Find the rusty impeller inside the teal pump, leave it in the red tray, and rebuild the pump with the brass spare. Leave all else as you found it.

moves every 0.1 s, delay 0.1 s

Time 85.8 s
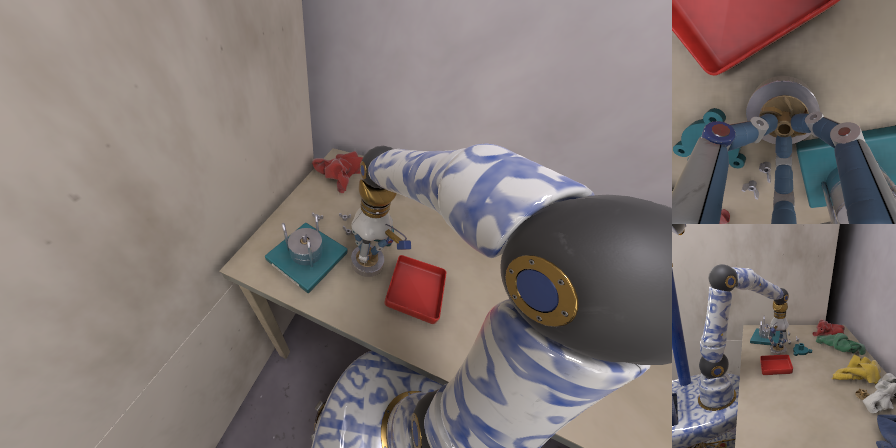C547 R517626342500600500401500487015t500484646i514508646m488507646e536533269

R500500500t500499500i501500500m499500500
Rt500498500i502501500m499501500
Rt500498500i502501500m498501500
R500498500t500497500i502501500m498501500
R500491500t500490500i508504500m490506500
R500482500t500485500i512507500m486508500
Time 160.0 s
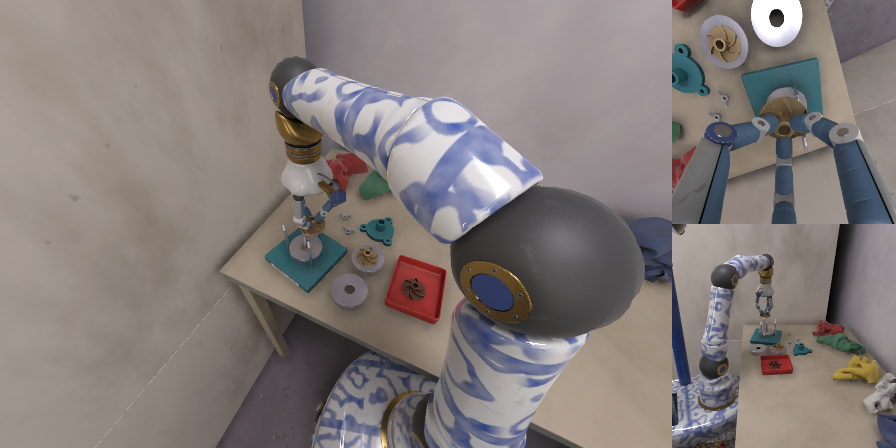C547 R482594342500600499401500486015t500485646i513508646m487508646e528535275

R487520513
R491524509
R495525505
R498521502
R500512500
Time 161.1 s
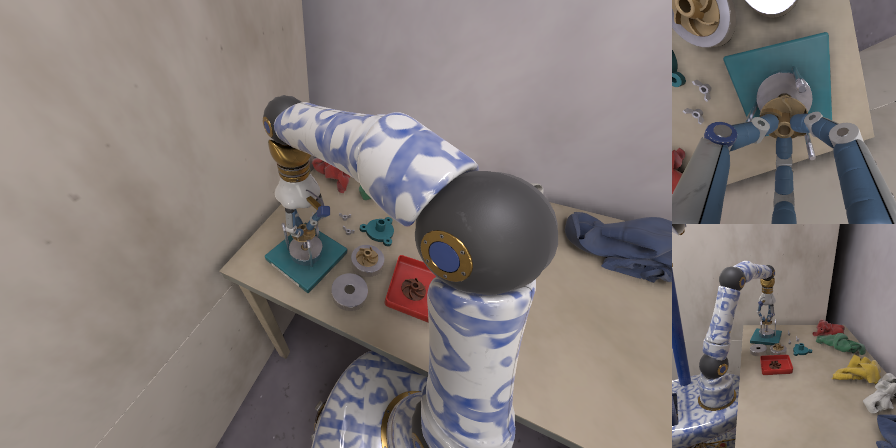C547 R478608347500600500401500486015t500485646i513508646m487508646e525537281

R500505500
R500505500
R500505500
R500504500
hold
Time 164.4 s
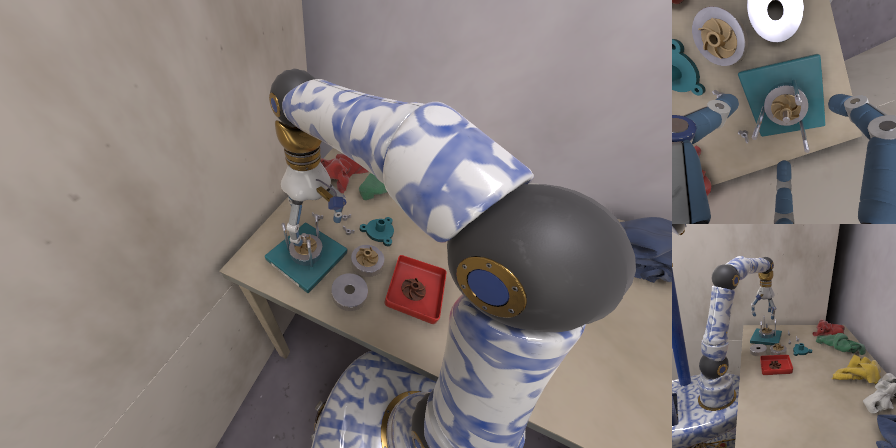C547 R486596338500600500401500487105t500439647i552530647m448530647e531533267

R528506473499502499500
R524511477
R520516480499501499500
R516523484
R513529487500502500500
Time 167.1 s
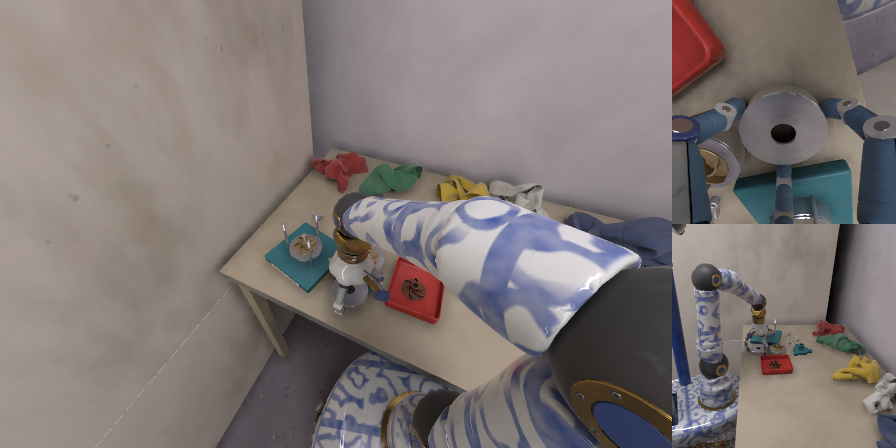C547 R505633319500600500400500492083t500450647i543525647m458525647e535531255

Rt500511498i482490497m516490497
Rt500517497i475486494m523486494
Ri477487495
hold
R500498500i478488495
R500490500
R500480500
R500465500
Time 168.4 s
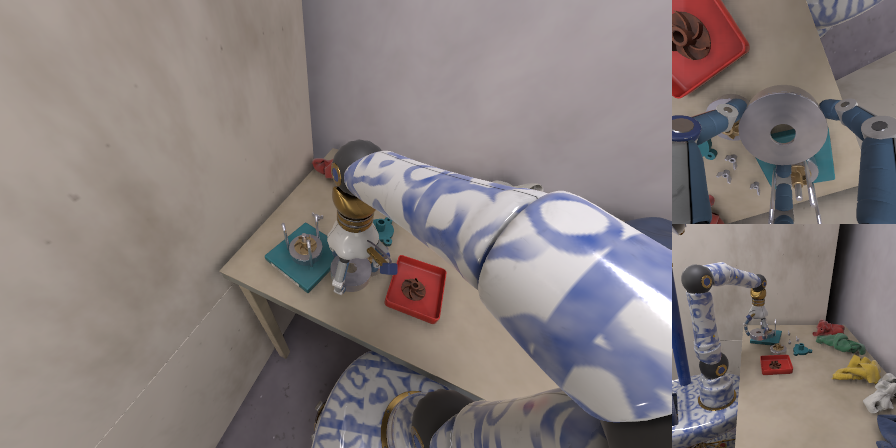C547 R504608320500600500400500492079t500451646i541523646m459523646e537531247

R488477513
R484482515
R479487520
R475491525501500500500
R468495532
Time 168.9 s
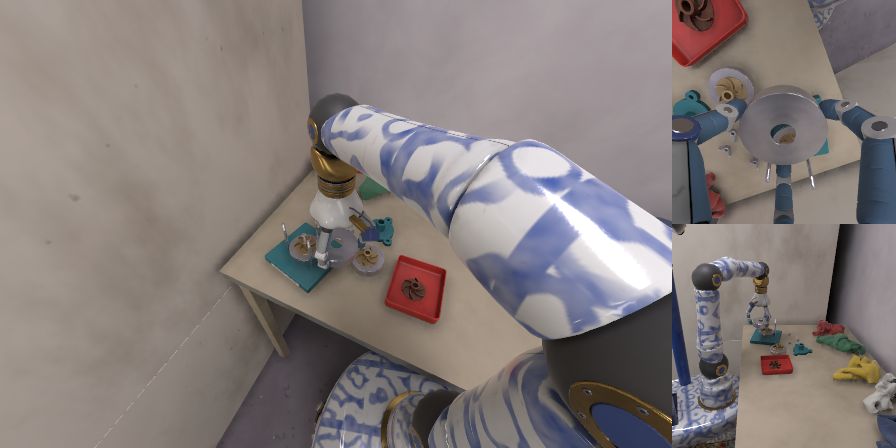C547 R495599330500600500400500492079t500451646i541523646m459523646e534531259

R463497536
R464499535
R469501529
R480504519
R490507511
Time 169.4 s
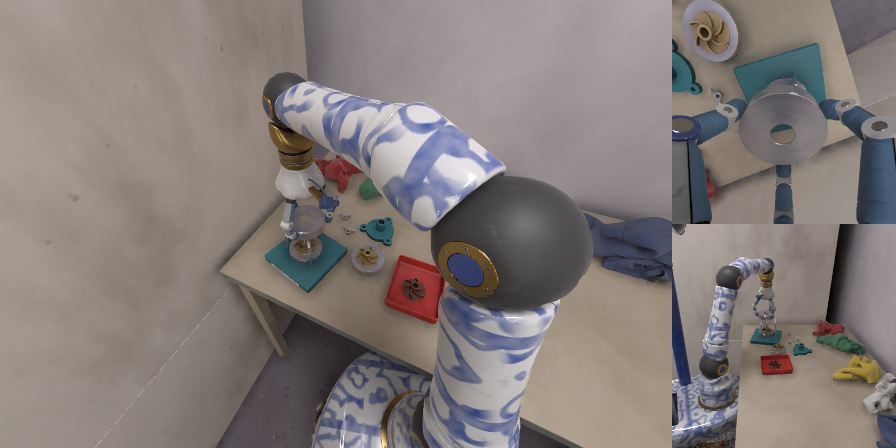C547 R478599346501600500400500492079t500451646i541523646m459523646e526536280

R497505504
hold
hold
R501499499500501500500
hold
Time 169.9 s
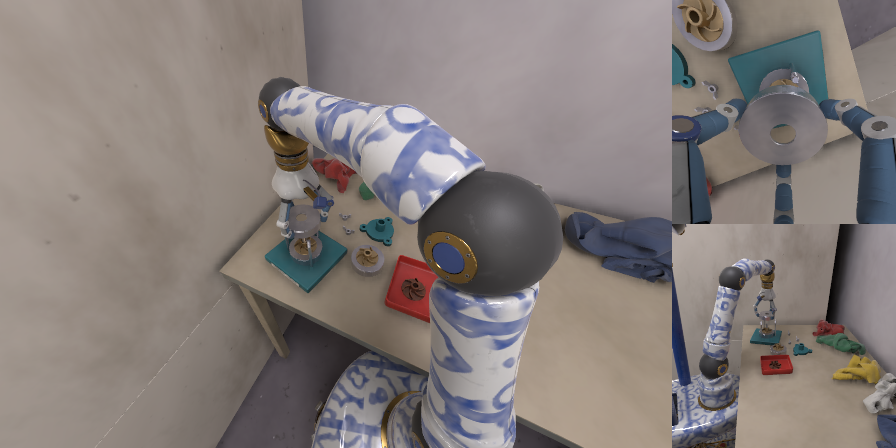C547 R478601347500600500400500492079t500451646i541523646m459523646e525537281

R500499500
hold
R500501500m523489495
R500503500
R500504500
R500505500
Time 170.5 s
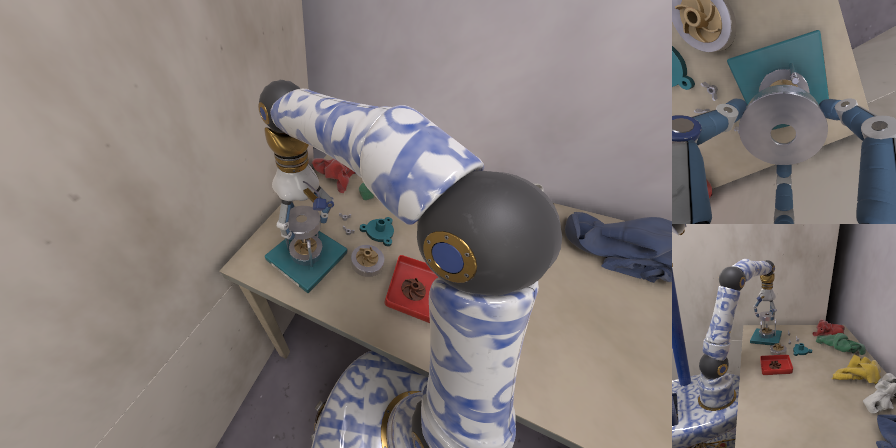C547 R477602347500600500400500493079t500451646i541523646m460524646e525537281

R500505500
R500504500
hold
hold
hold
R500508499
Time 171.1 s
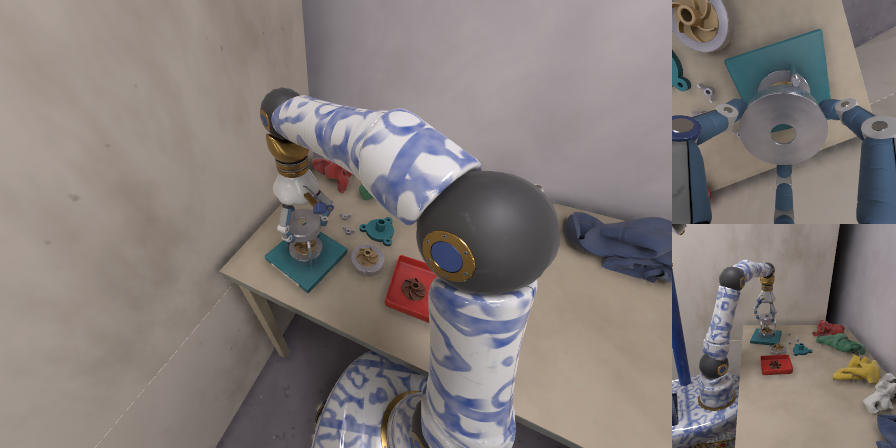C547 R477604347500600500400500493079t500451646i541523646m460524646e525537281

R500518499
R500524500
R501526500
R501525500
R500521500
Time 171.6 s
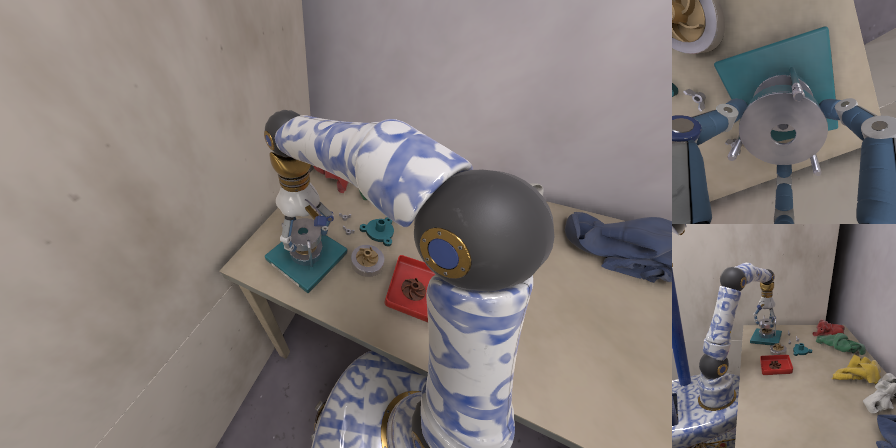C547 R478616347500600500400500493079t500451646i541523646m460524646e525538283

R500516500
R500510500
R500504500
R500500500
Rm522488495
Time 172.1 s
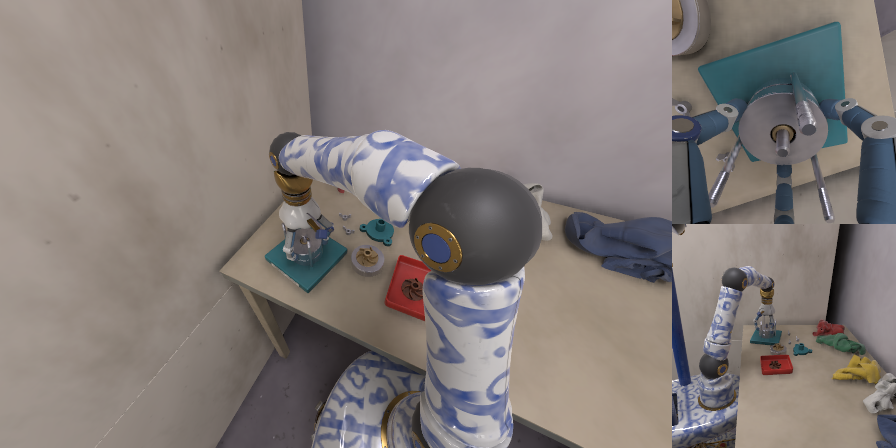C547 R477622347500600500400500493079t500451646i541523646m460524646e525538284

hold
R500501500500499500500t500513499i483491497m517491497
Rt500504500i494497500m506497500
Rt500499500i501500500m500501500
Rt500499500i501501500m499501500
R500500500t500498500i501501500m499501500
Rt500498500i502501500m498501500
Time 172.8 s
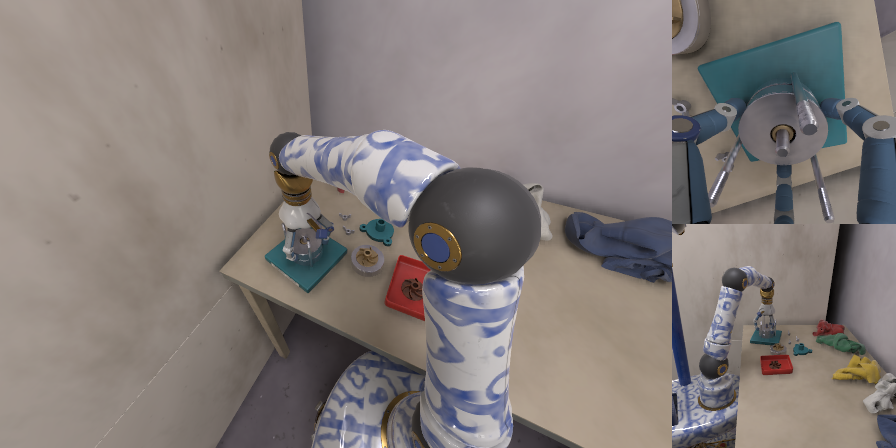C547 R477622347500600500400500492084t500449647i543524647m458525647e525538284

R500497500t500496500i505503500m495503500
R501491500i504502500
R501483500t500499500
R500471499m499500500
R500463500
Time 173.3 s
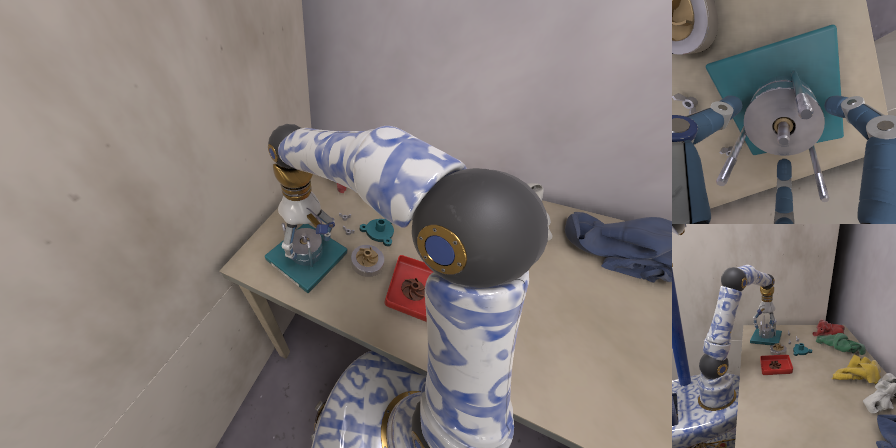C547 R478615347500600500400500492092t500446647i547527647m453527647e525537282

R501462500
R503467499
R509476498
R517483498
R528488497500499500500
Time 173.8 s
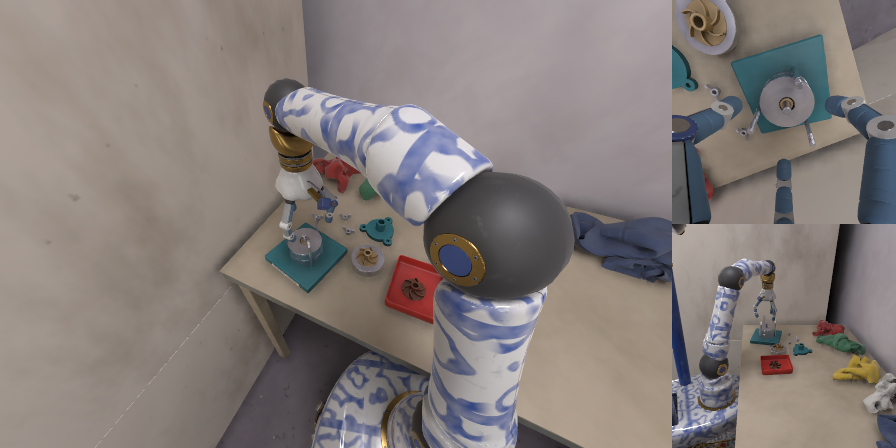C547 R481600346500600500400500492092t500446647i547527647m453527647e527536279

R538493496
R542498495500498500500
R541502495
R537506495500498499500
R533510496499498499500
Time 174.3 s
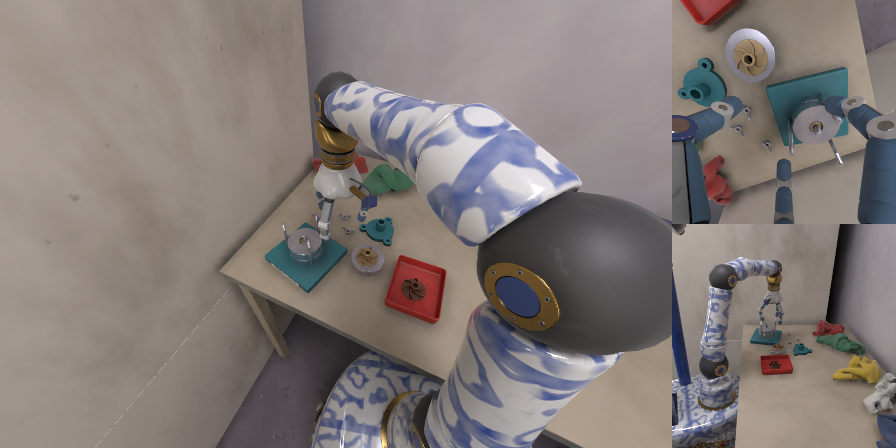C547 R501599344499600501401499489092t500446647i547527647m453527647e533533268

R529515497499498499500
R526520497500498499500
R522524497
R519527498500499500500
R515525499500499500500
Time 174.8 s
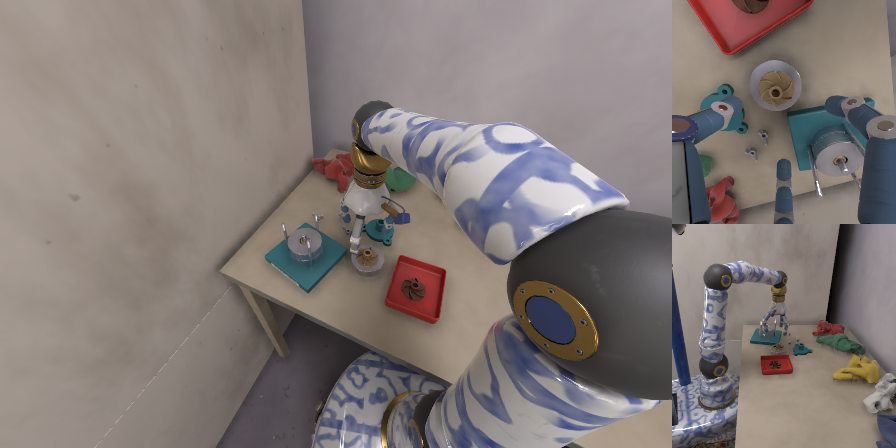C547 R515610342500600500401500486092t500446647i547527647m453527647e535532265

R510519499
R505510499
hold
hold
hold
R500502500t500506500i495498500m505497500
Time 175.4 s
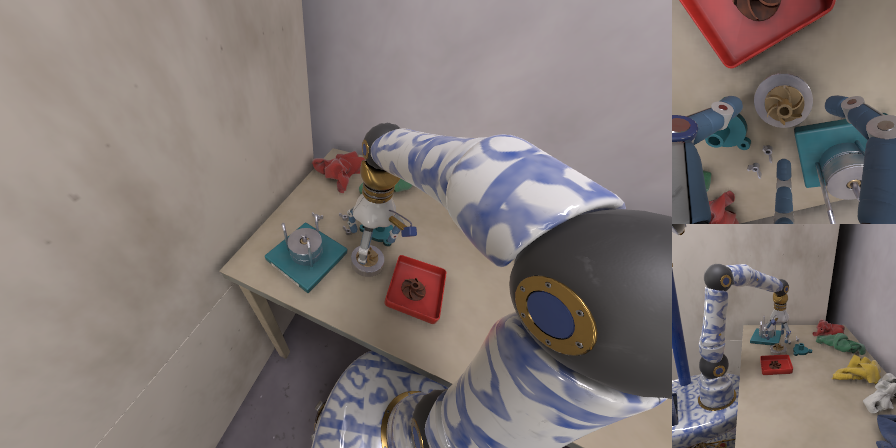C547 R517616342500600500401500485092t500446647i547527647m453527647e536532265

R500504500t500511500i490495500m510494500
R500505500t500512500i489494500m510494500
R500505500t500512500i490494500m510494500
R500506500t500512500i490494500m510494500
R500506500t500512500i490494500m511494500
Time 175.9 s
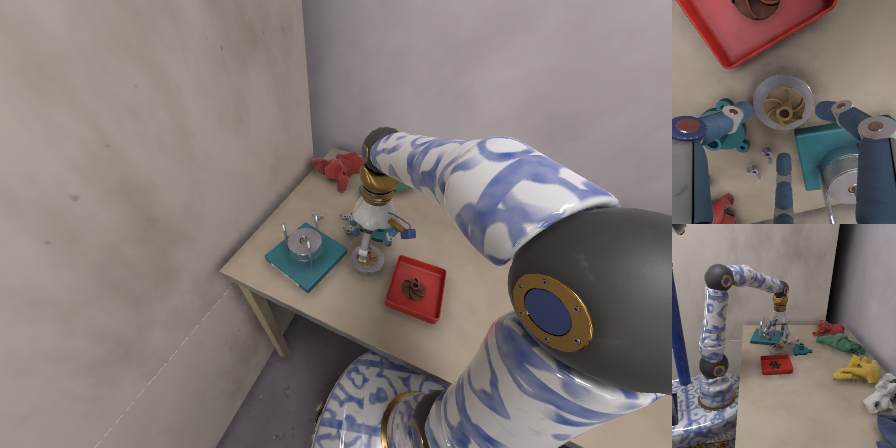C547 R517618342500600500401500485065t500460647i535520647m465520647e535532265

R500505500t500512500i489494500m511494500
R500505500t500512500i489494500m511494500
R500505500500499500500t500502499i497498499m503498499
R500505500t500507497i491495496m510494496
R500505500t500503500i496498500m504498500
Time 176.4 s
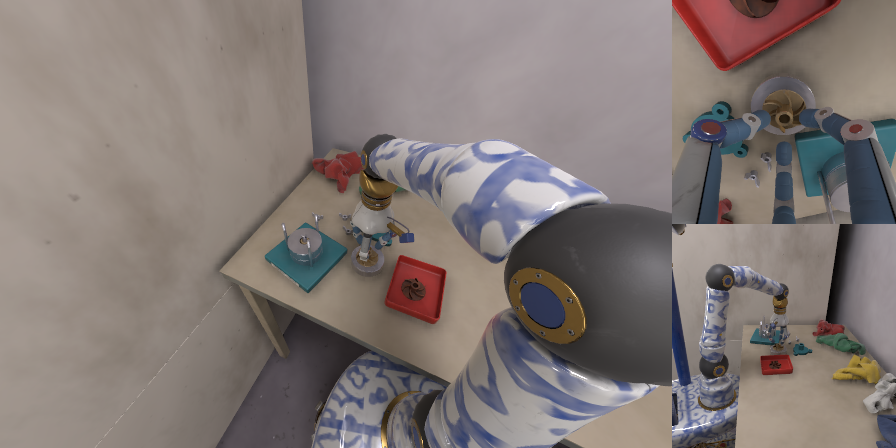C547 R517621342500600500401500485035t500475646i522513646m478513646e535532266

R500505500t500504500i495497499m505497499
R500505500t500507498i490494496m509495496
R500505500t500499501i501501501m499501501
R500505500t500503499i496498499m504497499
R500505500t500496502i505503503m495503503
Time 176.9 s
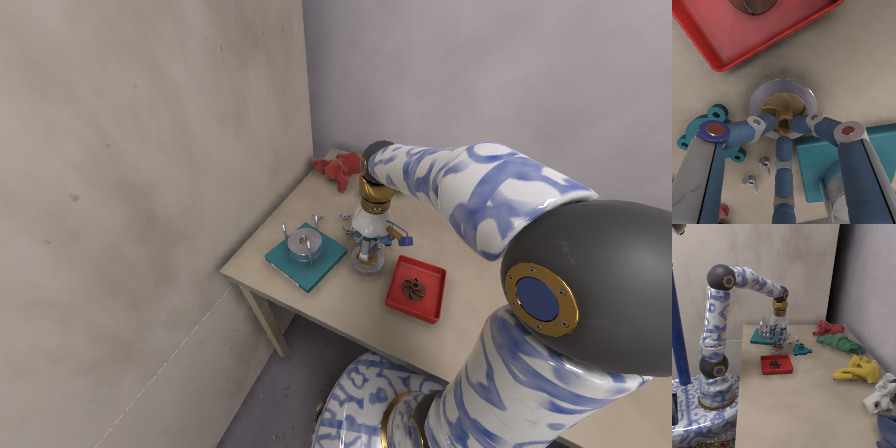C547 R517624342500600500401500485020t500481645i515509644m485509644e535532267

R500505500
R500505500
hold
hold
R500501500500501500500t500502500i499499500m502499500
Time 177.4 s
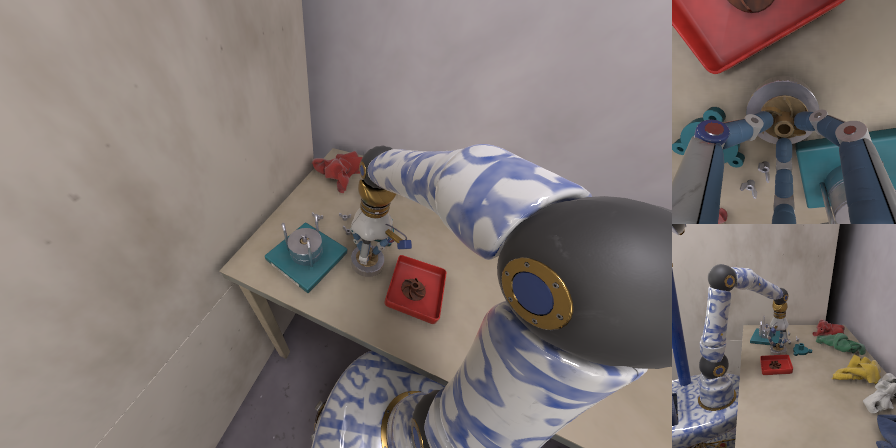C547 R517626342500600500401500485026t500479646i518511646m482511646e535533268

Rt500505500i497498500m504498500
hold
Rt500505500i497498500m504498500
Rt500499500i497498500m504498500
R500501500t500499500i501500500m504498500
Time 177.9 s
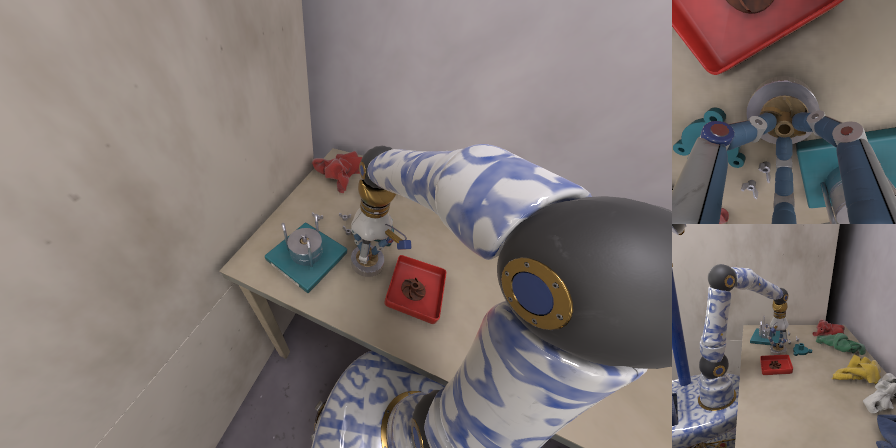C547 R517626342500600500401500485018t500483647i515509646m486508647e535533268

Rt500503499i498498499m502498499
Rt500509497i492496496m508496496
Rt500513494i485492492m513492491
Rt500513494i484491491m515491490
hold
R500497500
R499488500
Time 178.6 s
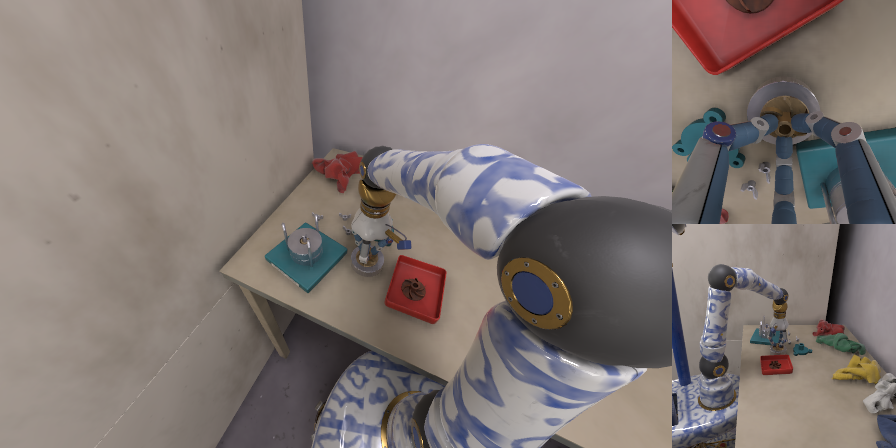C547 R517626342500600500401500485015t500484646i514509646m488507645e535533268

R496476500
R489463501
R482456502
R476454503
R472457504i484491491m514492492
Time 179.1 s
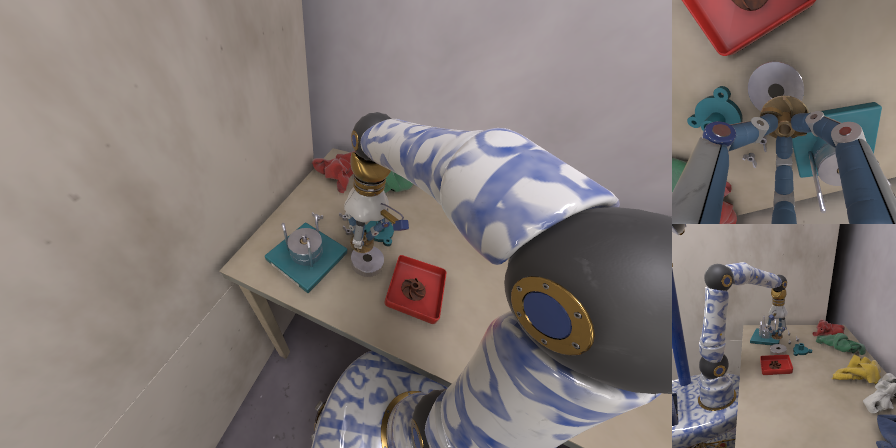C547 R510607342500600500401500485015t500484646i515508646m488507645e535532265

R471465504
R470473504
R468480504
R466487504
R465494505
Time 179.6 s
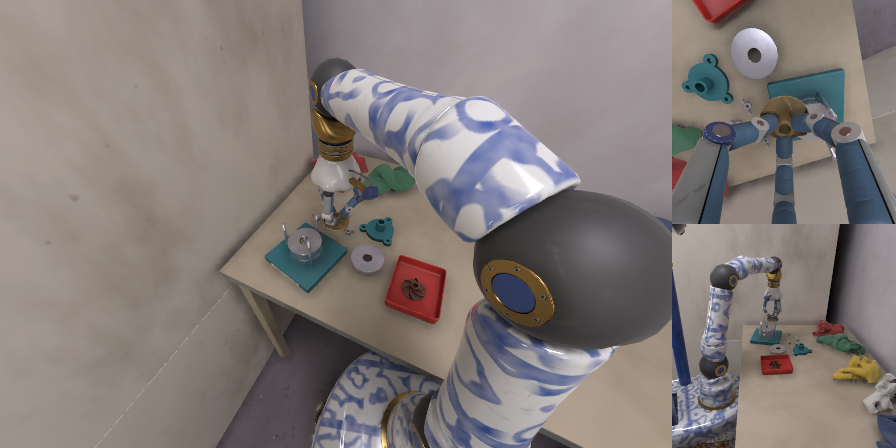C547 R494593345500600500401500485015t500484646i514508646m488507646e531534273

R466501504
R470508504
R476514503
R482521503
R488525501e493502504
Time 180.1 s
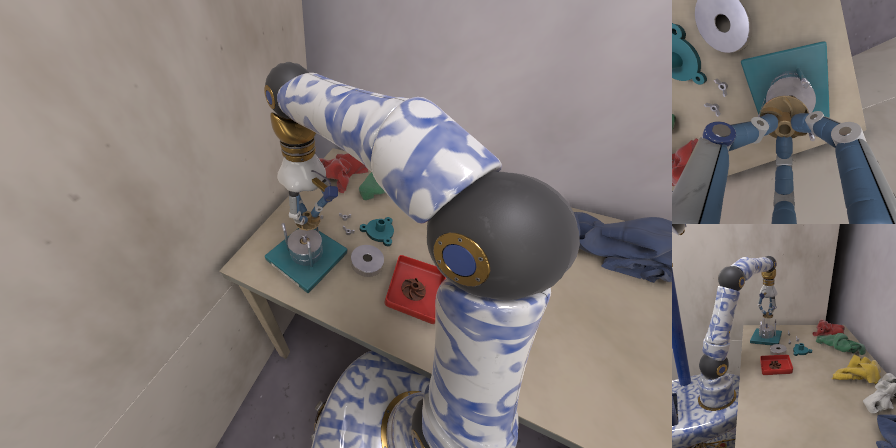C547 R479599347501600500401501485015t500484646i514508646m488507646e526537281

R494525500
R498519500
R500509500
R500502500
hold
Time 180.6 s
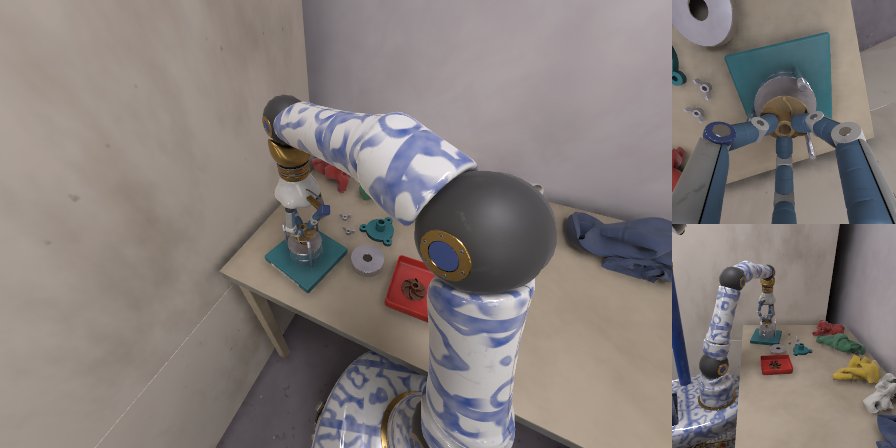C547 R478607347500600500401500485015t500484646i514508646m488507646e525537281

Ri484492491m514493492
R501500500
R501502500
R500504500
R500504500
R500504500
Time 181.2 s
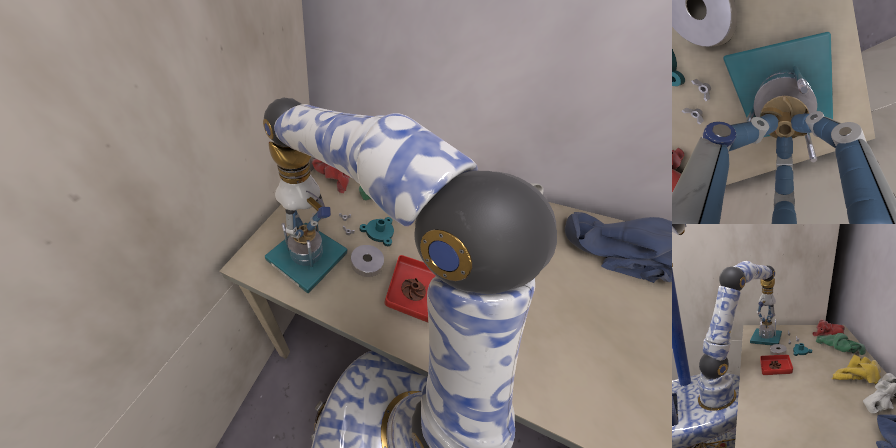C547 R478609347500600500401500485015t500485646i514509646m488508646e525537281

R500504500
R500505500
R500505500
R500504500
R500504500
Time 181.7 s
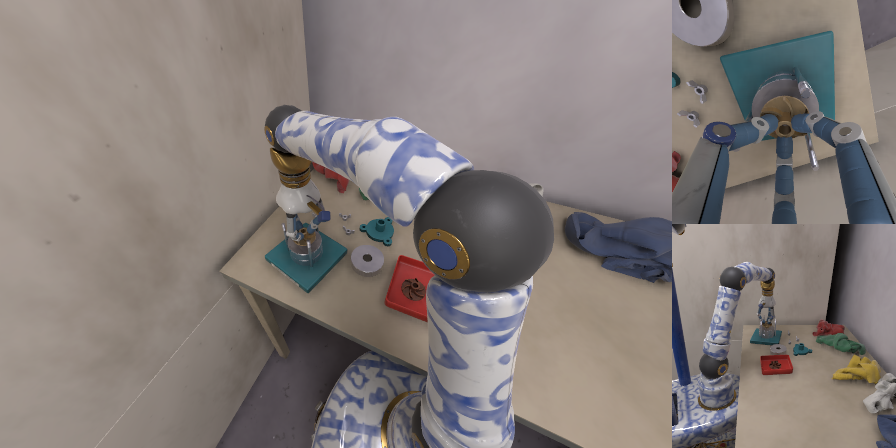C547 R478611347500600500401500485015t500485646i514509646m488508646e525537282

R500504500
R501505500
R501505500
R500504500
R500503500
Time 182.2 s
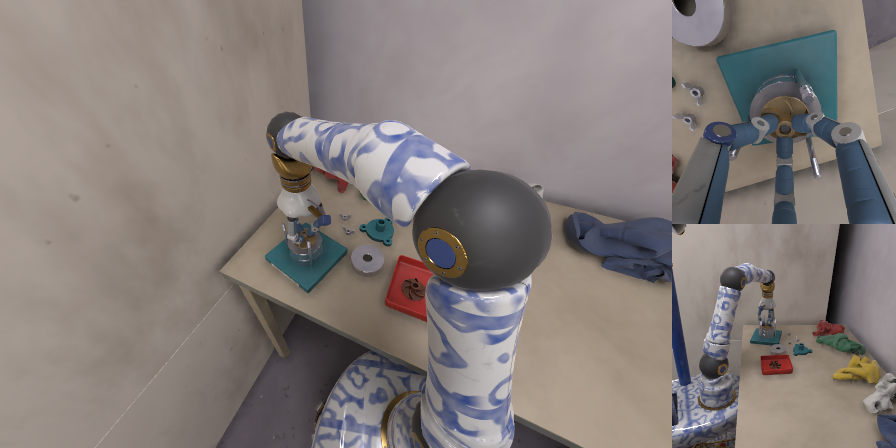C547 R478614347500600500401500485015t500485646i514509646m488508646e525538282

R500502499
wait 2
Rt500510496i486492493m513494494
Rt500504498i494497497m505497497
Rt500499500i501500500m499500500
Ri501501500m499500500
Rt500498500i501501500m499501500
R500499500t500498500i502501500m498501500
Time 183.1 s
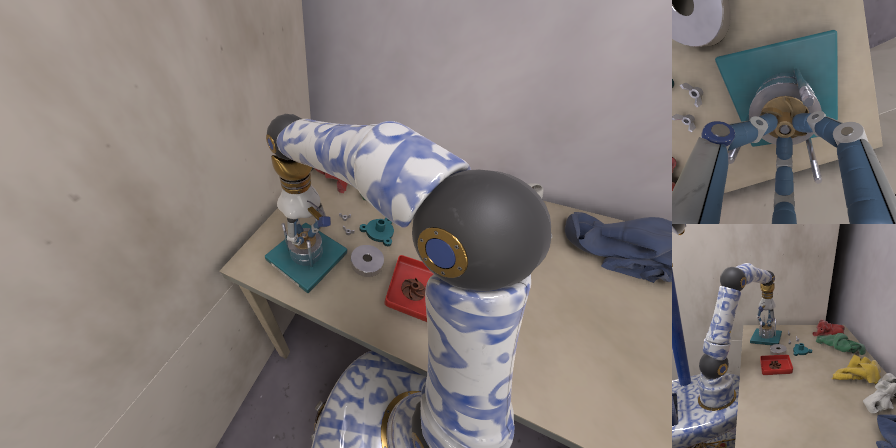C547 R478614347500600500401500485018t500483646i516510646m486509646e525538282

R500492500t500495500i504502500m496503500
R500483500t500489500i510505500m490506500
R501473500t500485500i514507500m486508500
R502468500t500482501i516509501m483509501
R506471499500501500500t500482501i517509501m483509501
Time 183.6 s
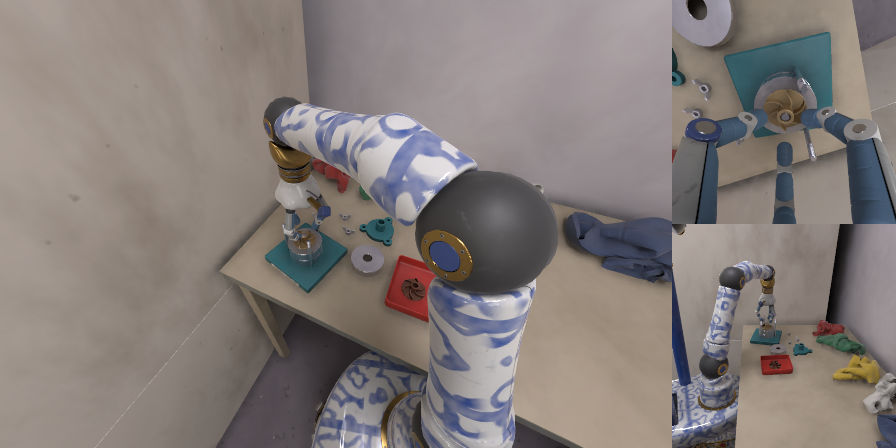C547 R478604347500600500401500485050t500467646i529517646m473516646e525537281

R512478498t500482500i517509500m483509500
R522484497t500482500i517509500m483509500
R530489496500501500500t500483500i516509500m484509500
R538494495t500488500i510506500
R542498495500502500500
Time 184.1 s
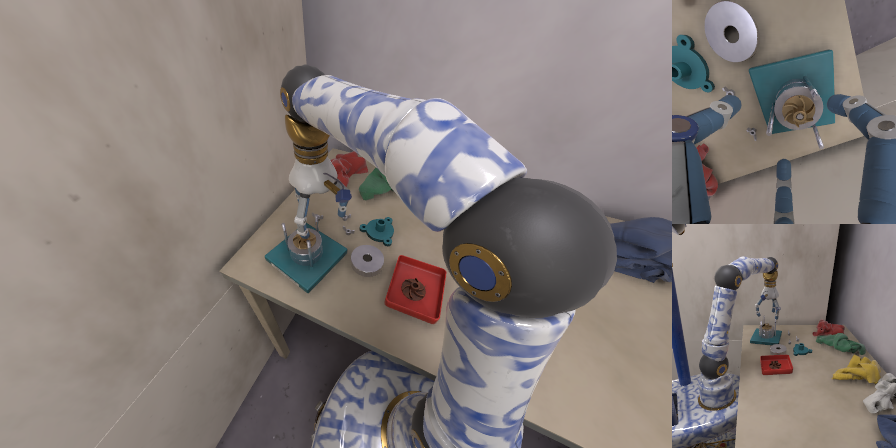C547 R491596345500600500401500487104t500440647i552530647m449529647e530534274

R541503495
R537507495499502499500
R532513496
R527518497500501499500
R521524497500501500500
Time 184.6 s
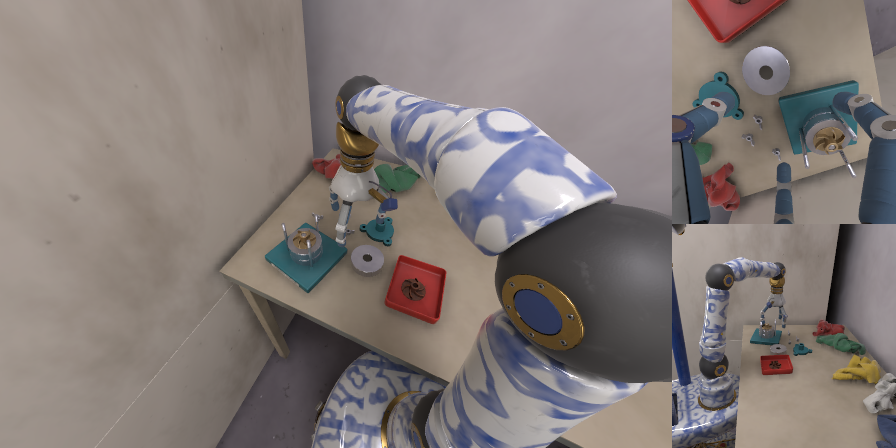C547 R509602343500600500401500490107t500438647i554531647m447530647e534532265

R517530498500502500500
R515537498
R513540498500501499500
R510534498
R507524499
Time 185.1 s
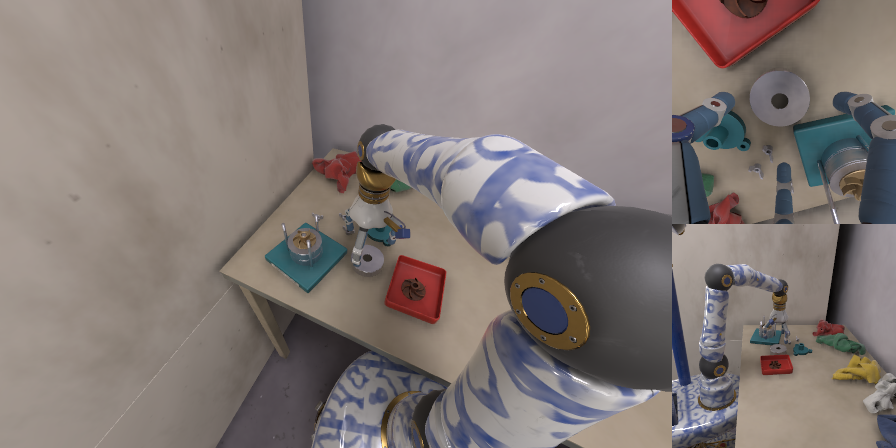C547 R517620341500600500400500492107t500438647i554531647m447531647e535532266

R504512499
hold
hold
hold
hold
R500505501t500505500i498499500m501499500
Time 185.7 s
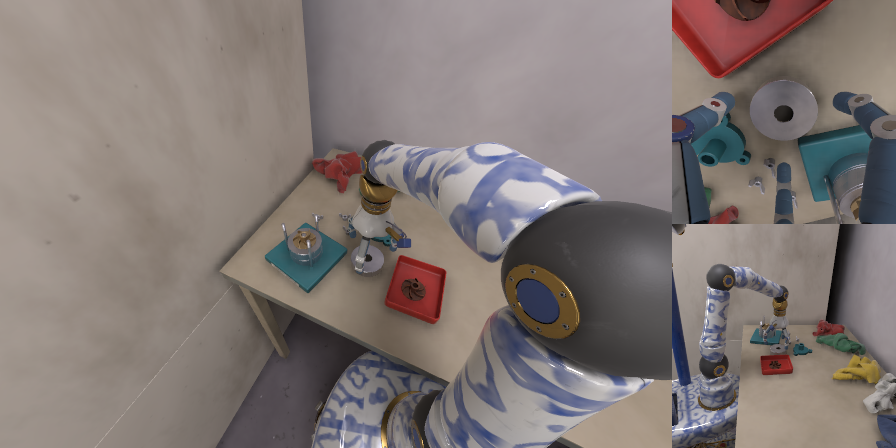C547 R518623341500600500400500492107t500438647i554531647m447531647e535532267

R500512501500501500500t500507500i496498500m503498500
R500519500
R500522499t500502500i496498500m504498500
R500518500i496498500m504498500
R500512500i496498500
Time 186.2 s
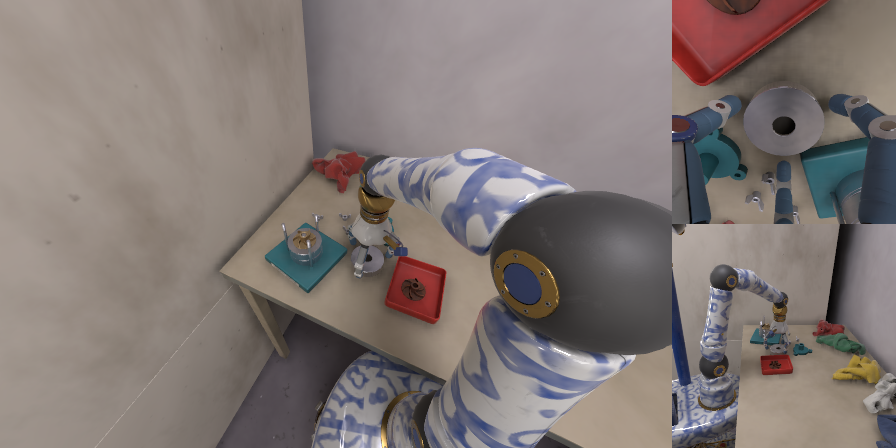C547 R518632341500600500400500493097t500444647i549528647m451528647e535533271

R500506500t500502500i496498500m504498500
Rt500503500i496498500m504498500
Rt500503500i496497500m504498500
Rt500503500i496497500m504498500
Rt500503500i496497500m504498500
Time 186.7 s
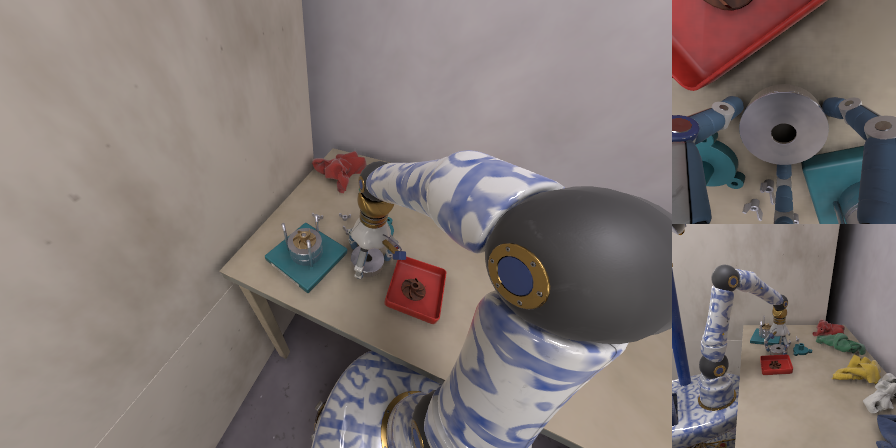C547 R518634341500600500400500493085t500448647i543525647m457525647e535533271

Rt500504500i499500500m504498500
Rt500504500i500501500m504497500
Rt500500499i499500500m500499500
Rt500506499i490494499m508495499
Rt500513498i482489496m516490496
Rt500518497i477486494m523487494
hold
R500498500m522489495
R500490500
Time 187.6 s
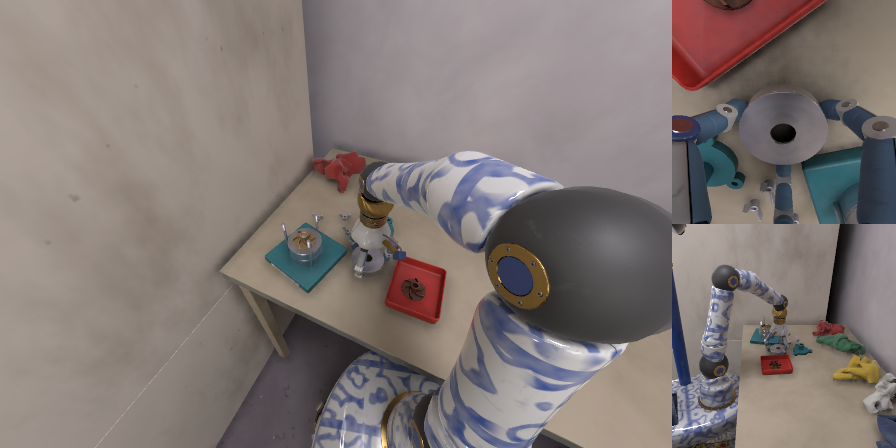C547 R518634341500600500400500493079t500451646i541524646m460523646e535533271

R500479500
R501464500
R500453500
R499452499
R497458500
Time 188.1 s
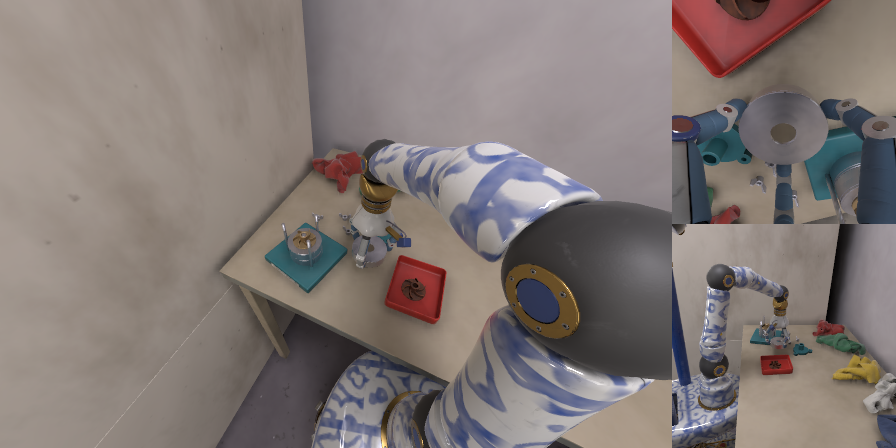C547 R517617342500600500400500493079t500451646i541524646m460523646e535532264

R493465501
R488471502
R482477502
R476482503
R470488504
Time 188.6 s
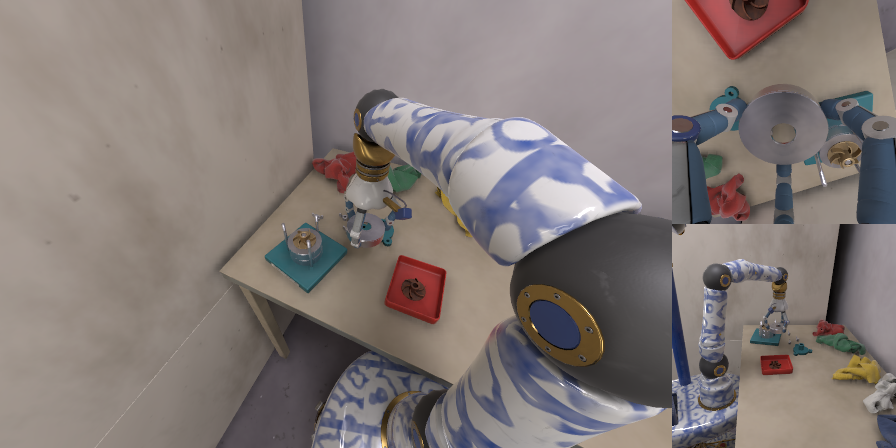C547 R511602342500600500400500493079t500451646i541524646m460523646e534532265

R464492505
R454495506500500501500
R446496506
R448499506
R456501505
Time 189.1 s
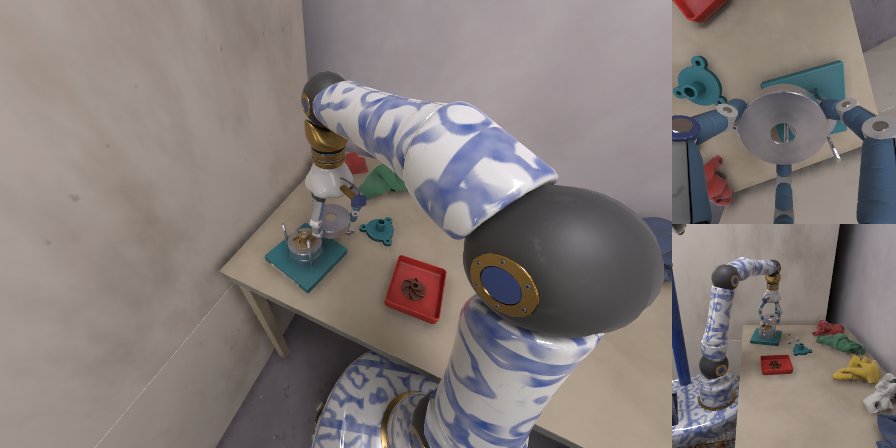C547 R488598345500600500400500493079t500451646i541524646m460523646e529535277

R471504503
R485507502
R495505501
Rt500517498i479486495
hold
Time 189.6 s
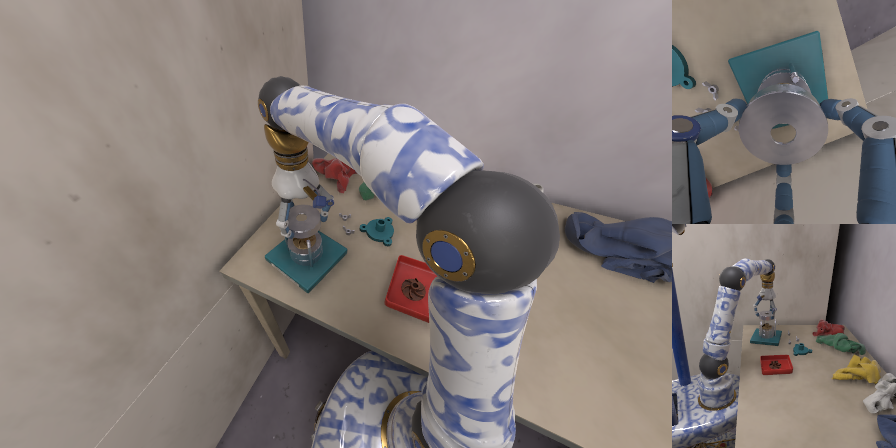C547 R477601347500600500400500493079t500451646i541524646m460523646e525537281

hold
hold
hold
R501501500
R500504500
R500505500
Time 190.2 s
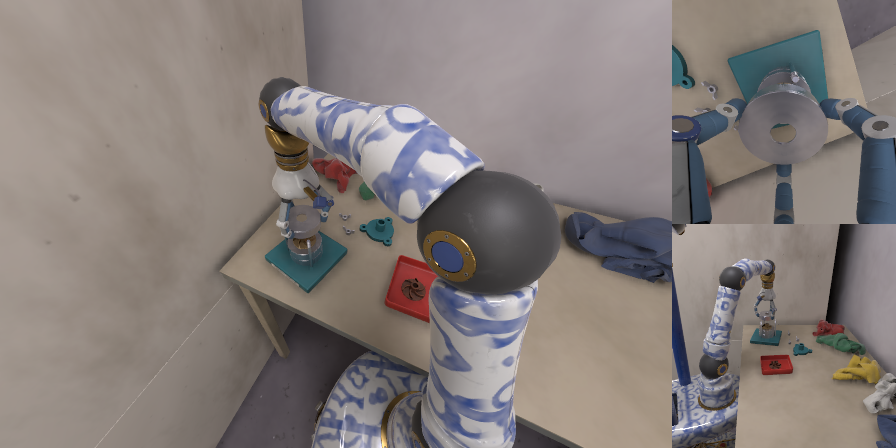C547 R478602347500600500400500493079t500451646i542523646m461523647e525537281

R500505500
R501504500
R500504500
hold
hold
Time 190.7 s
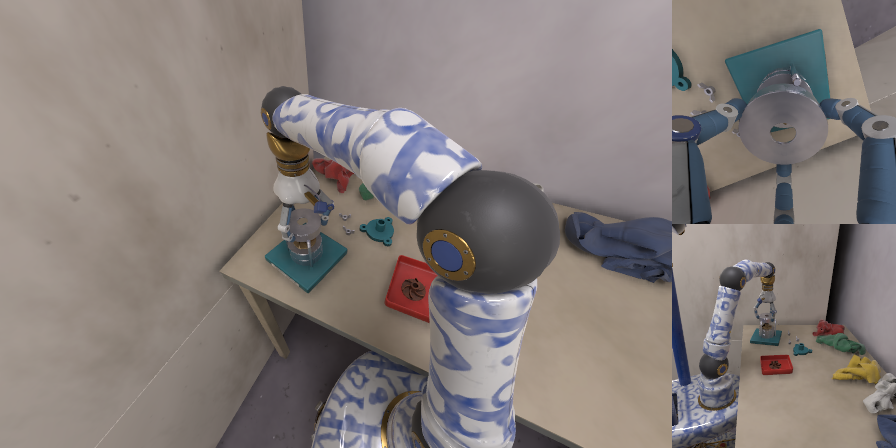C547 R477605347500600500400500493079t500451646i542523646m461523647e525537281

hold
R501508500
R501517500
R500522500
R500521500
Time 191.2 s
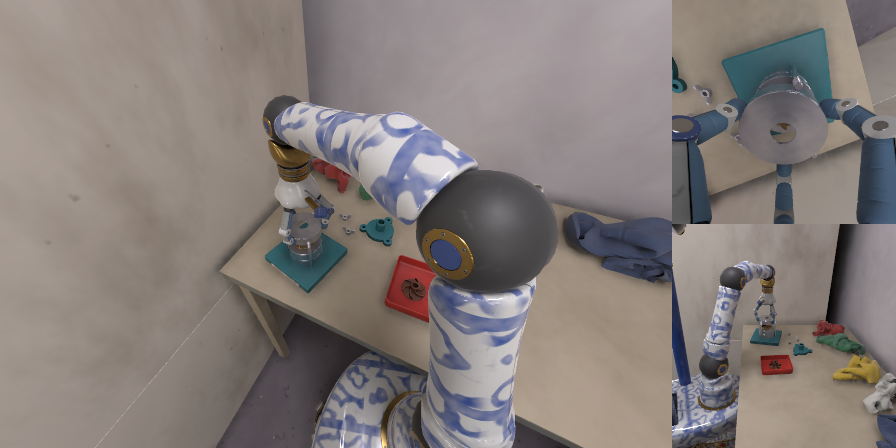C547 R478610347500600500400500493079t500451646i542523646m461523647e525537282

R500516500
R500510500
R500504499
hold
hold
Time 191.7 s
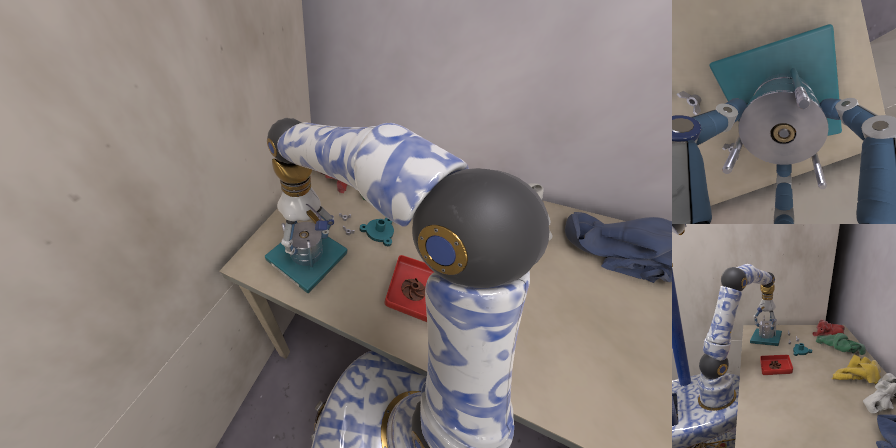C547 R477616347500600500400500493079t500451646i542523646m461523647e525538283

hold
R500501500t500509499i489493498m511494498
R500501500500499500500t500499500i500500501m500500501
R500500500i501500500m499500500
Rt500499500i501501500m499501500
Rt500498500i501501500m499501500
R501498500t500497500i502501500m498501500
R501490500t500496500i504502500m494503500
